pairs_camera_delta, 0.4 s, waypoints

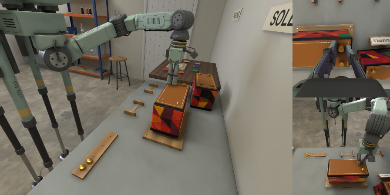R 127 -86 653, -6 87 50, 40 -44 81, 24. Base. Camera 1209, 6 -87 -49

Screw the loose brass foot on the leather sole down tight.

position x=+0 y=-1 z=+0 rotation rx=+3.1 ry=-48.2 rz=-27.5 | base forward=+0 left=+0 turn_left=+0.0
